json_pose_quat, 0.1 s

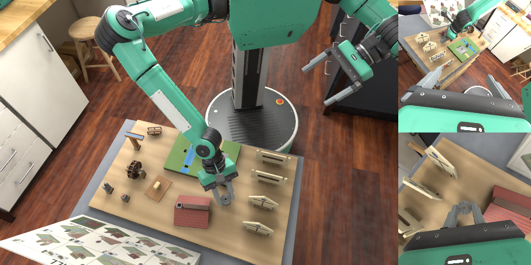R 691 -273 45, 48 16 -87, 32 -95 1, 33. L 489 28 285, 7 -79 -61, -96 -22 18, 110. Camera 987 -314 848, -57 -1 -82, 11 99 -9
{"right": {"position": [0.691, -0.273, 0.045], "rotation": [0.039, -0.953, -0.156, -0.257], "gripper": 0.033}, "left": {"position": [0.489, 0.028, 0.285], "rotation": [0.334, 0.726, -0.527, 0.289], "gripper": 0.110}}

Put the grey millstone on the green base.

{"right": {"position": [0.661, -0.275, 0.066], "gripper": 0.000}, "left": {"rotation": [0.334, 0.726, -0.527, 0.290]}}
